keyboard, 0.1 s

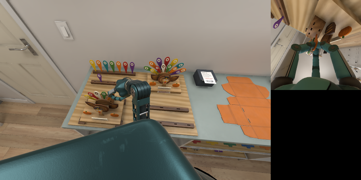R -130 512 339, -68 73 7, -10 1 -100, 0, tips 0 -11 153, 5 3 151, -6 3 150. Base. Head 73 54. Camera 657, 0 80 59, 100 0 0

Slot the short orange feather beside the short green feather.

> a1 f2 z41
